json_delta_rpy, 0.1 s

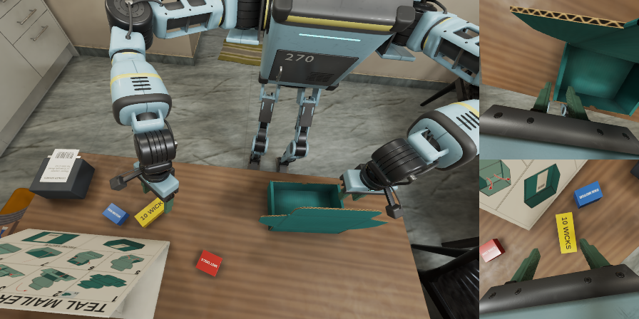R 605 -431 902, 24 -18 -95, -57 -82 1, 77. L 541 107 915, 1 1 -100, 7 -100 -1, 30. Base. Camera 782 -209 1497, -48 -1 -87, -10 99 4

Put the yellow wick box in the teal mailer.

{"right": {"position": {"x": 1.5, "y": -10.2, "z": 0.0}, "rotation": {"roll": -0.4, "pitch": -0.6, "yaw": -1.2}}}
